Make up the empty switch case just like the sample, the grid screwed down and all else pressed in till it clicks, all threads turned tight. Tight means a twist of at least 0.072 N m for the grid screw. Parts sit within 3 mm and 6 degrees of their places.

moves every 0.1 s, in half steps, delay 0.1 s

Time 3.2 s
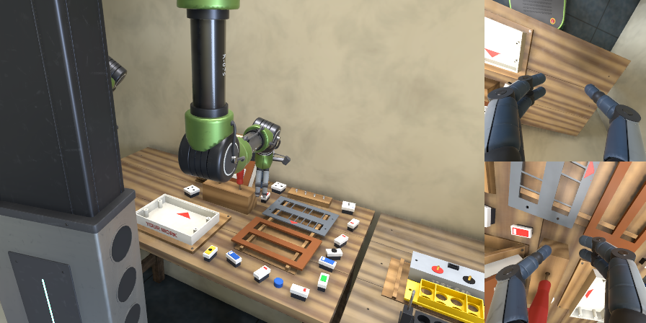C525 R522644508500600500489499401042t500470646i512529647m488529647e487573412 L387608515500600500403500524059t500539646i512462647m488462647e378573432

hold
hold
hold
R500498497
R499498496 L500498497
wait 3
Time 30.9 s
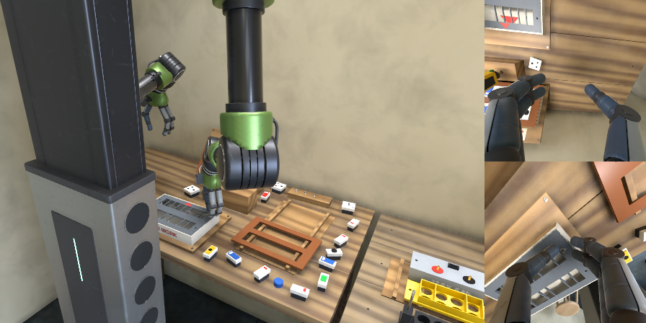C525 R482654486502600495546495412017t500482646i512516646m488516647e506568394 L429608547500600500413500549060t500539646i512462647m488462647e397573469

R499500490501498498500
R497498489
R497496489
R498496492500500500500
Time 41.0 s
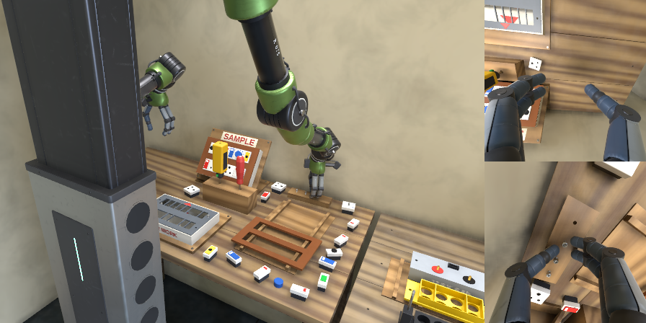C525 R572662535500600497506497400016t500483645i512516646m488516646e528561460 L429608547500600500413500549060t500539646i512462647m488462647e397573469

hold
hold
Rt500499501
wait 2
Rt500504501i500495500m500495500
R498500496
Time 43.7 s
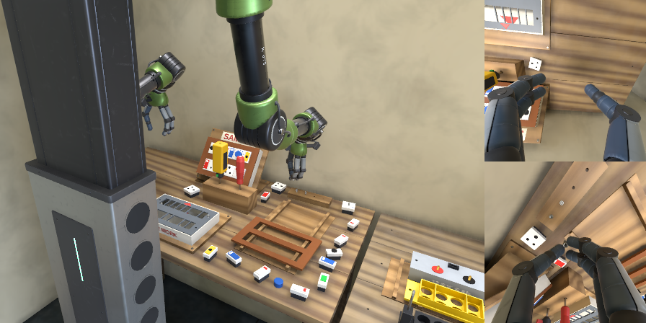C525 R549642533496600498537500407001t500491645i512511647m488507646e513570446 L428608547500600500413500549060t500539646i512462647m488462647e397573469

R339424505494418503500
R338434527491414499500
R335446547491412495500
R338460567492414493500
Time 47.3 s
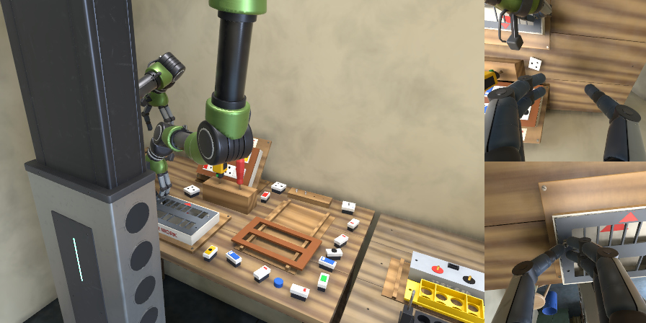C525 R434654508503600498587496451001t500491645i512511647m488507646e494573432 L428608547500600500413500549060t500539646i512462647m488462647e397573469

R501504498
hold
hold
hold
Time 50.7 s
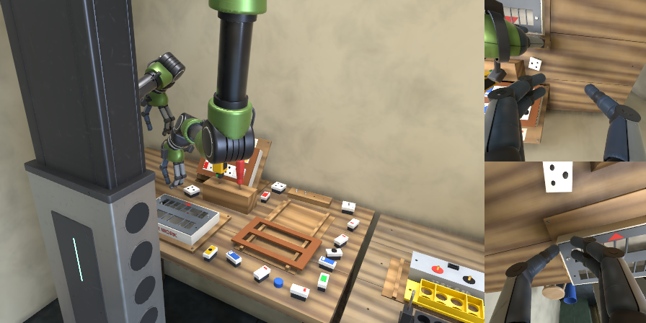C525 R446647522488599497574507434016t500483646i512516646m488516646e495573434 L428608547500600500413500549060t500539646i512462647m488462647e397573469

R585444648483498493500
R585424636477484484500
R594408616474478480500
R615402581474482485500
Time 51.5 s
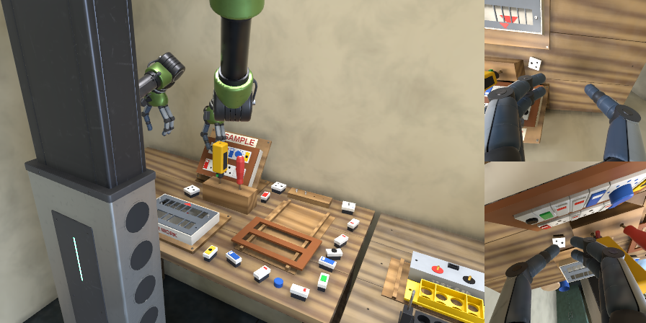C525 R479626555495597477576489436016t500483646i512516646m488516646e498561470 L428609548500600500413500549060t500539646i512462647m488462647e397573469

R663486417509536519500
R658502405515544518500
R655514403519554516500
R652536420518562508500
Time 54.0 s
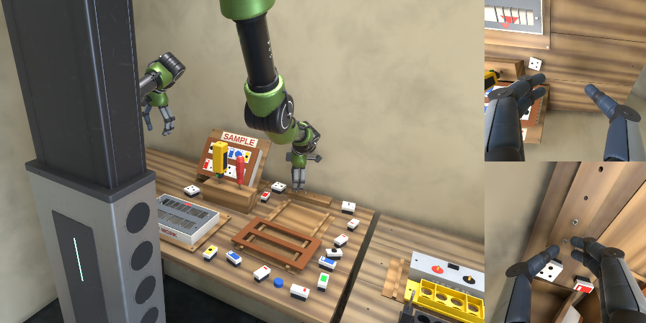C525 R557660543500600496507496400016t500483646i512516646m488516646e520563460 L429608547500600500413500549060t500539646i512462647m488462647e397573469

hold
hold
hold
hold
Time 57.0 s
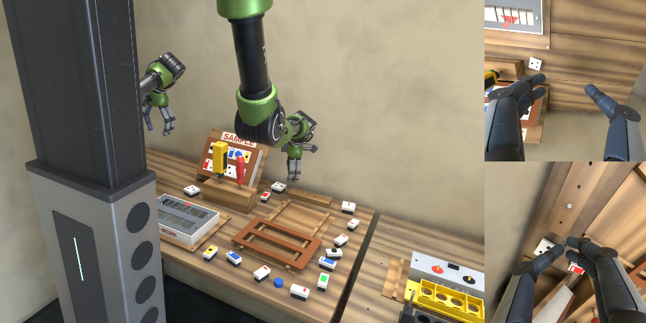C525 R550646540501600498512498401002t500490646i512510647m488507647e512569449 L429608547500600500413500549060t500539646i512462647m488462647e397573469

R393378437503480499500
R390382435500478500500
R385386435500476500500
R377396437499472502500
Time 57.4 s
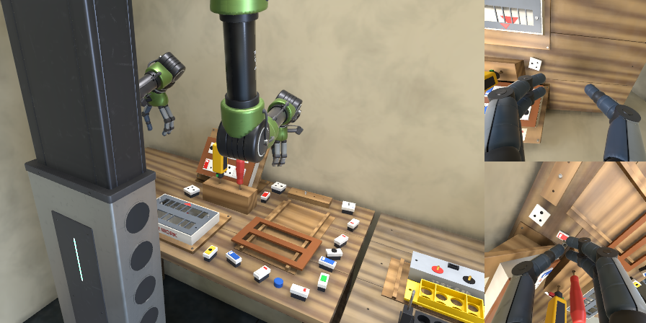C525 R533627531502600500522500403002t500490646i512510647m488507647e503573434 L428608547500600500413500549060t500539646i512462647m488462647e397573469

R369408439499468502500
R357430443498464503500
R347454445498462503500
R342486449497462505500
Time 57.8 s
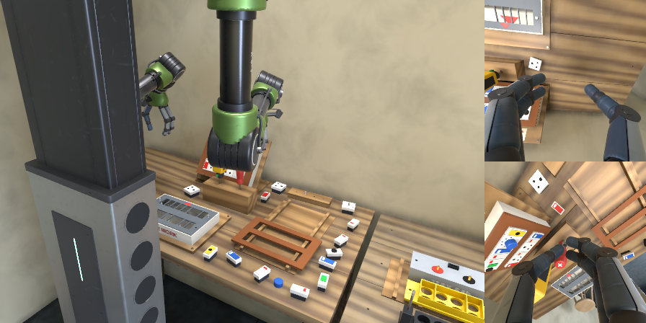C525 R514612522502600501537500407002t500490646i512510647m488507647e499573423 L429608547500600500413500549060t500539646i512462647m488462647e397573469

R340512448497462505500
R342538449497464505500
R347558449497466505500
R352574448496468502500
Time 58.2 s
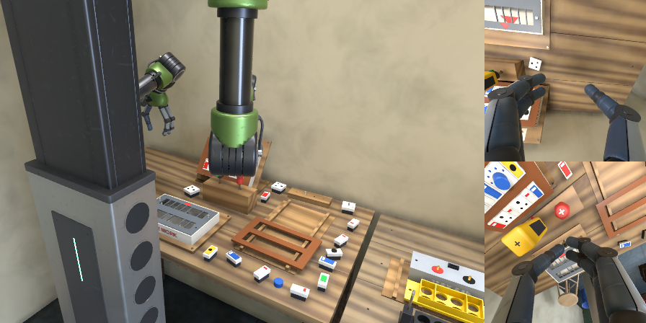C525 R489612514501600500555499417002t500490646i512510647m488507647e499573415 L429608547500600500413500549060t500539646i512462647m488462647e397573469

R357582448496468502500
R358588449497468501500
R360592450499468502500
R358592453500468500500
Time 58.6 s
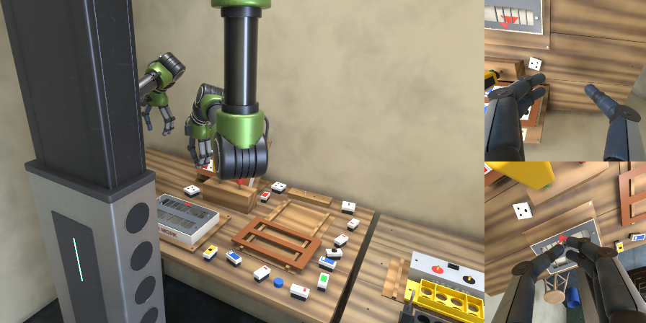C525 R467624506501600498569498427002t500490646i512510647m488507647e503573412 L429608547500600500413500549060t500539646i512462647m488462647e397573469

R357592455500470500500
R355590454500470500500
R357588455500472500500
R374582458500474500500
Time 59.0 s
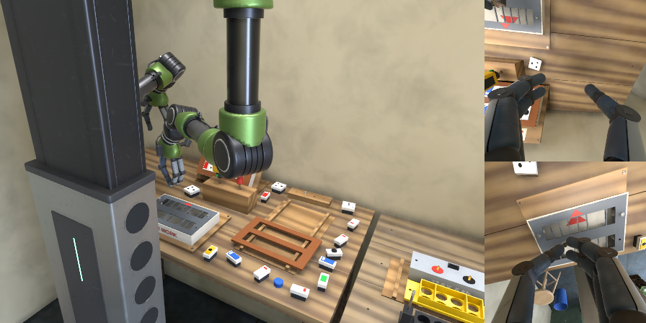C525 R445638500503600498580497440002t500490646i512510647m488507647e503573417 L429608547500600500413500549060t500539646i512462647m488462647e397573469

R398572465500480500500
R434554475502486501500
R462538485
R484522491
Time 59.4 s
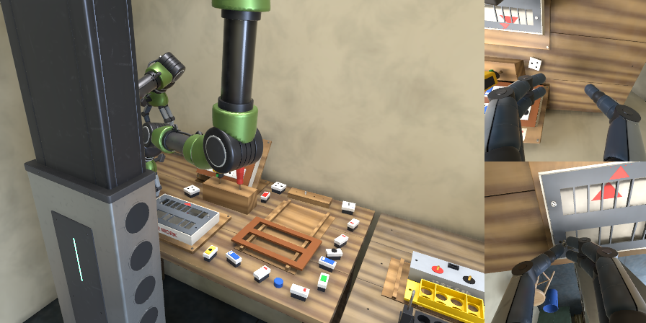C525 R428649494504600498586496450002t500490646i512510647m488507647e498573425 L428608547500600500413500549060t500539646i512462647m488462647e397573469

hold
hold
R499500497499500502500
hold
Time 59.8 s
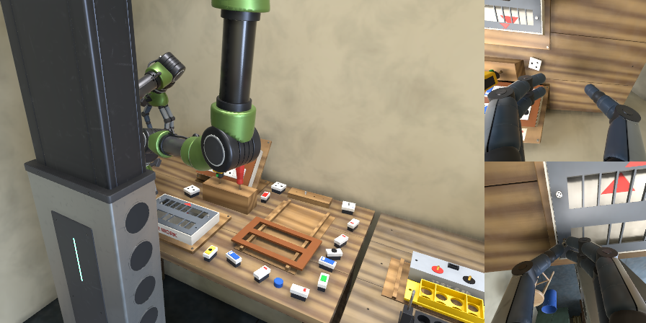C525 R426652493503600499587496451002t500490646i512510647m488507647e497573426 L428608547500600500413500549060t500539646i512462647m488462647e397573469

hold
hold
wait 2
R500502500
R500506500
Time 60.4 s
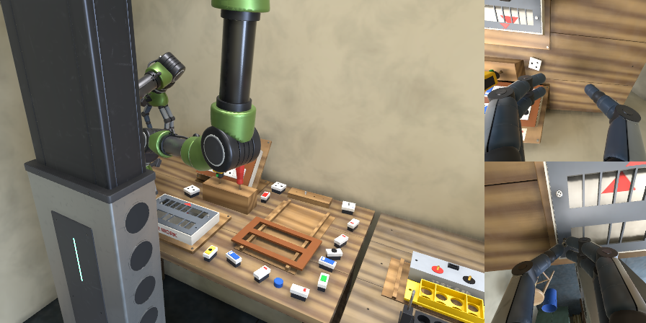C525 R426652493503600498587497451002t500490646i512510647m488507647e497573426 L428608547500600500413500549060t500539646i512462647m488462647e397573469

R500510500501500498500
R501512498
R499512497
R499510497
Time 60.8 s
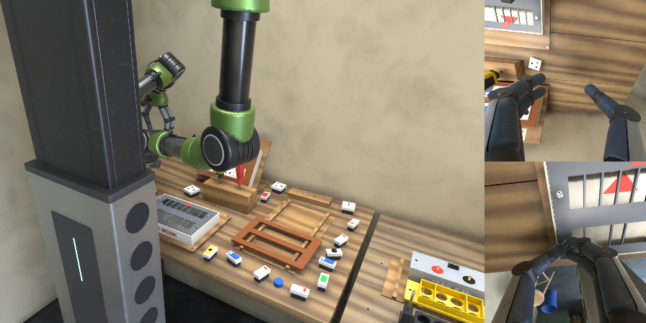C525 R426654494503600498587496451002t500490646i512510647m488507647e497573426 L428608547500600500413500549060t500539646i512462647m488462647e397573469

R499506497
hold
hold
hold
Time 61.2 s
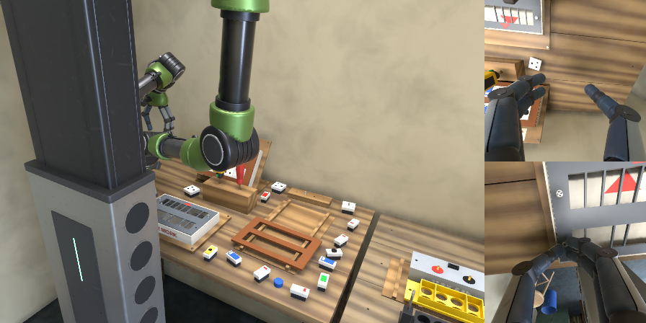C525 R426655493504600498587496451002t500490646i512510647m488507647e497573426 L428608547500600500413500549060t500539646i512462647m488462647e397573469

R501500498i500499500
R501502498t500499500i500499500
Rt500498500i500501500m500502500
Rt500497500i500503500m500503500
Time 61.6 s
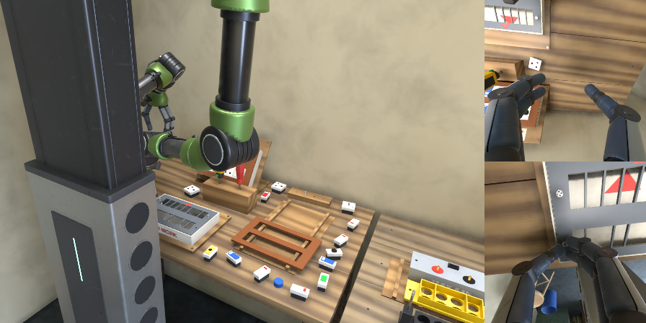C525 R426655493503600498587496451002t500490646i512510647m488507647e497573426 L428608547500600500413500549060t500539646i512462647m488462647e397573469

R499498497t500496500i500504500m500505500
R499496497t500495500i500505500m500507500
R499492497m500506500
R501490498
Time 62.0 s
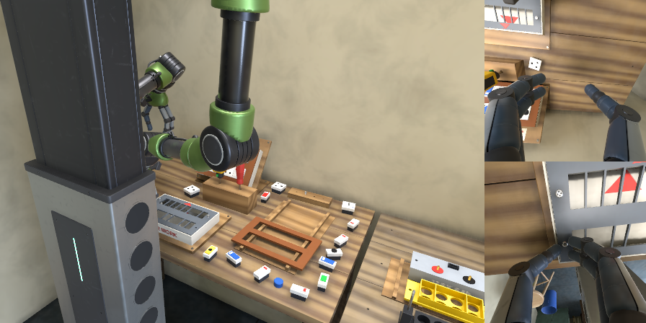C525 R426655493503600498587496451011t500485646i512514647m488512646e497573426 L428608547500600500413500549060t500539646i512462647m488462647e397573469

R501488498
R501486498i500500499
R501488498
hold
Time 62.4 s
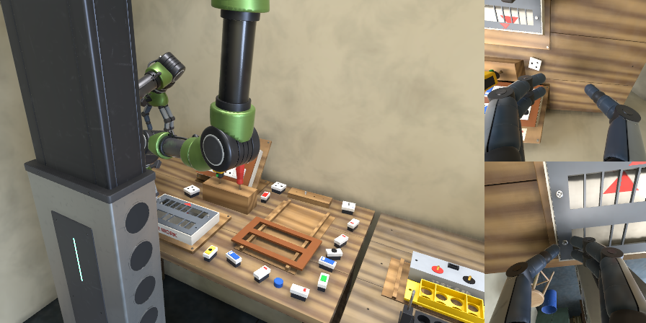C525 R426653493503600498587496451016t500483646i512516647m488516647e497573426 L428608547500600500413500549060t500539646i512462647m488462647e397573469

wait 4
R499498497
hold
hold
hold
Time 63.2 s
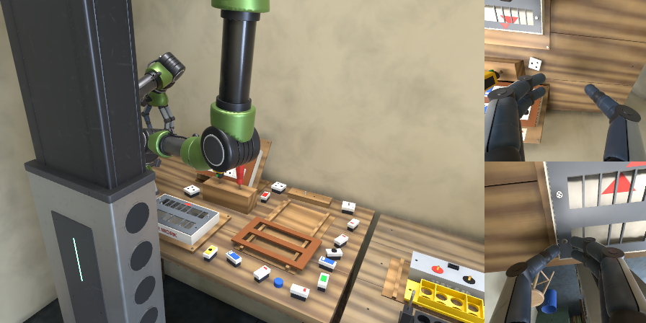C525 R426652493503600498587496451016t500483646i512516646m488516647e497573426 L428608547500600500413500549060t500539646i512462647m488462647e397573469

R501496498
R503490499
R516478505500502500500
R536464510497506501500
R572446519496512500500
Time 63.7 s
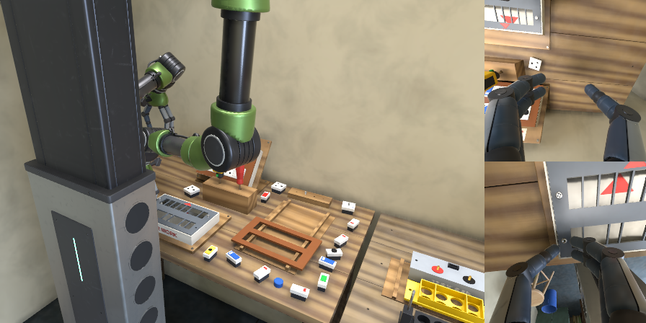C525 R426651494503600498587496451016t500483646i512516646m488516647e498573425 L428608547500600500413500549060t500539646i512462647m488462647e397573469

R606432530493520500500
R630422532491524499500
R639416536490526501500
R642410535493526500500
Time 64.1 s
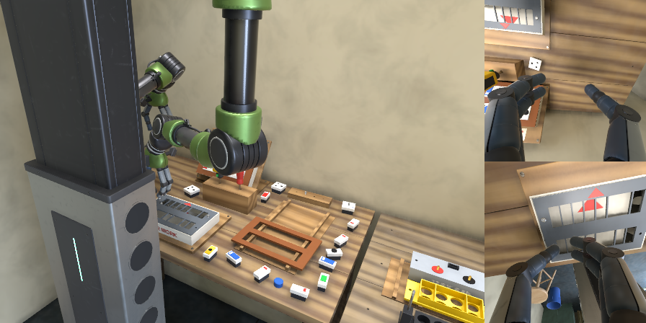C525 R440642498502600495583495444016t500483646i512516646m488516647e502573420 L428608547500600500413500549060t500539646i512462647m488462647e397573469

R639408536493526500500
R637406539496526500500
R636408541496526500500
R639412545497526498500
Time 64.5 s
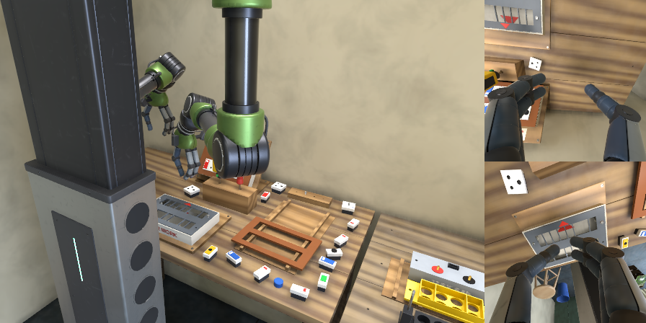C525 R462628503500600491574494433016t500483646i512516646m488516647e502573415 L429608547500600500413500549060t500539646i512462647m488462647e397573469

R642416547497526498500
R646426547499526497500
R650438549500528496500
R656460550503530495500
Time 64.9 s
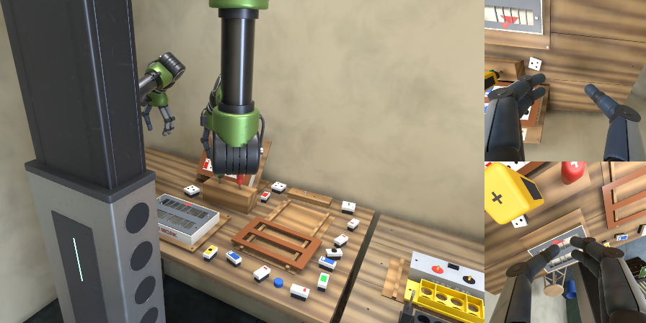C525 R483615511498599489564493423016t500483646i512516646m488516647e499573418 L428608547500600500413500549060t500539646i512462647m488462647e397573469

R659484550503532495500
R657514549505534496500
R654538549506534494500
R646564551506534494500
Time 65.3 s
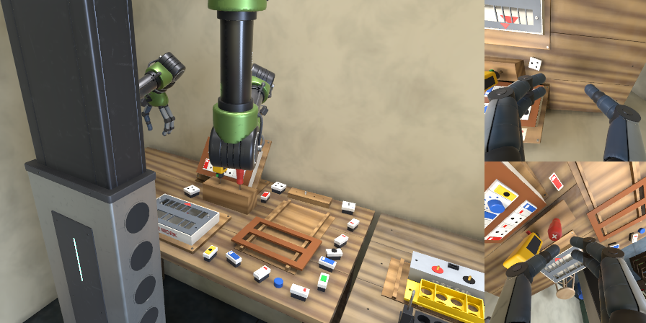C525 R507611519498600491550494414016t500483646i512516646m488516647e500573426 L429608547500600500413500549060t500539646i512462647m488462647e397573469

R639580552506532494500
R633594550506530494500
R628602550506530494500
R624606550505528496500
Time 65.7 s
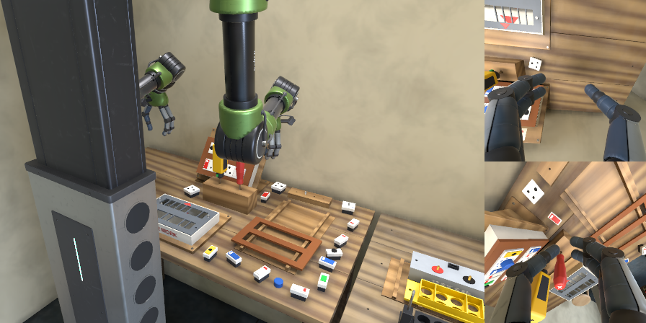C525 R530622527498600494534495406016t500483646i512516646m488516647e504573434 L429608547500600500413500549060t500539646i512462647m488462647e397573469

R620608548505528496500
R620610545505526496500
R617612539503526495500
R602604528502524497500
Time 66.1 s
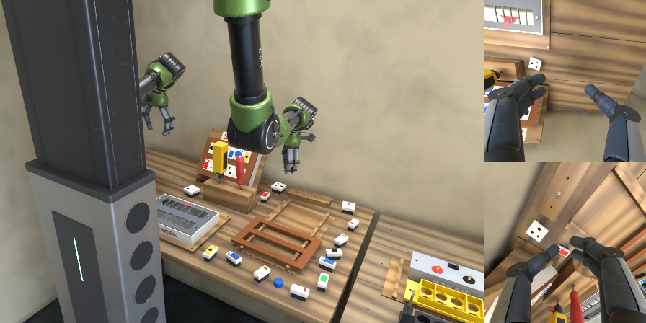C525 R549639535498600496520496402016t500483646i512516646m488516647e511570445 L429608547500600500413500549060t500539646i512462647m488462647e397573469

R582592518500520496500
R552566510500514496500
R528544503
hold
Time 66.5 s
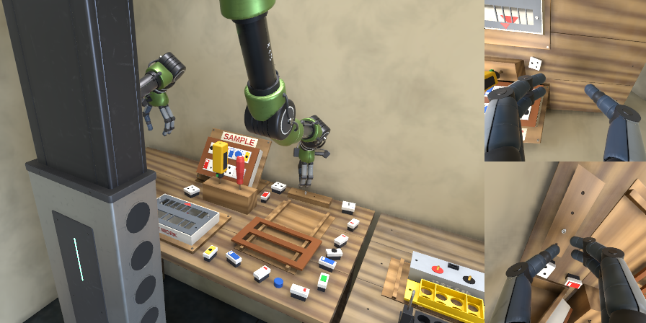C525 R563654539499600496508496400016t500483646i512516646m488516647e521565456 L429608547500600500413500549060t500539646i512462647m488462647e397573469

hold
hold
R498500499
hold
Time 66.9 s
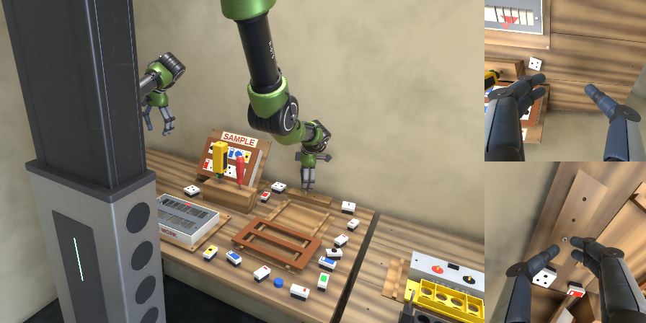C525 R565657539500600496507496400016t500483646i512516646m488516647e522564458 L429608547500600500413500549060t500539646i512462647m488462647e397573469

hold
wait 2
R499512497
R499526497
R499532497
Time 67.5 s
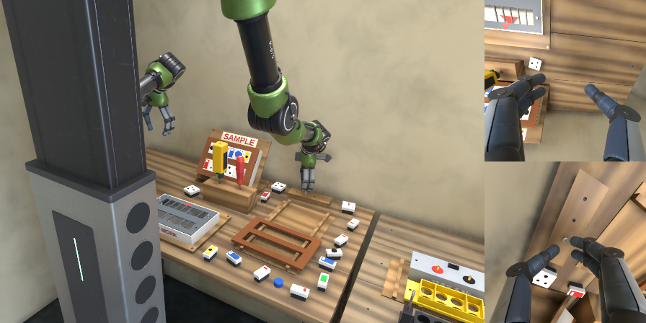C525 R565657539501600496507496400016t500483646i512516646m488516647e522564458 L429608547500600500413500549060t500539646i512462647m488462647e397573469

R499528497
R499518497
hold
hold
